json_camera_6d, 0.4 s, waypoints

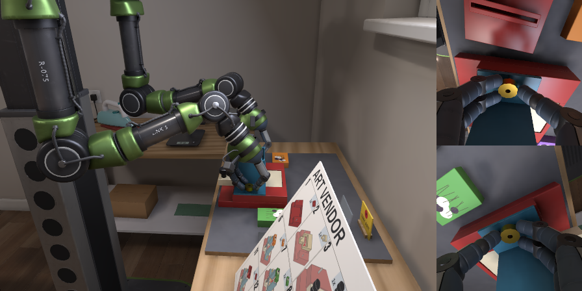R 83 104 843, 16 82 55, -86 -16 48, 19, tips 0 -19 144, 12 17 145, -12 18 146. L 109 36 1001, 1 99 17, 99 0 -11, 18, tips 0 19 144, 12 -17 145, -12 -17 146. Base. Camera 506, -5 -92 -39
{"right": {"position": [0.083, 0.104, 0.843], "rotation": [-0.484, 0.549, -0.682, -0.861, -0.160, 0.483], "gripper": 0.019, "thumb": [0.000, -0.019, 0.144], "index": [0.012, 0.017, 0.145], "middle": [-0.012, 0.018, 0.146]}, "left": {"position": [0.109, 0.036, 1.001], "rotation": [0.104, -0.169, 0.980, 0.994, 0.004, -0.105], "gripper": 0.018, "thumb": [0.000, 0.019, 0.144], "index": [0.012, -0.017, 0.145], "middle": [-0.012, -0.017, 0.146]}, "base": [0.000, 0.000, 0.000]}

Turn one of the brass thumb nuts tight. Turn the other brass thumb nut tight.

{"right": {"position": [0.084, 0.103, 0.843], "rotation": [0.042, 0.580, -0.814, -0.998, 0.056, -0.011], "gripper": 0.012, "thumb": [0.000, -0.011, 0.142], "index": [0.012, 0.011, 0.144], "middle": [-0.012, 0.011, 0.144]}, "left": {"position": [0.107, 0.036, 1.002], "rotation": [-0.425, -0.111, 0.898, 0.894, -0.208, 0.397], "gripper": 0.000, "thumb": [0.000, 0.002, 0.138], "index": [0.012, -0.004, 0.141], "middle": [-0.012, -0.004, 0.141]}, "base": [0.000, -0.001, 0.000]}
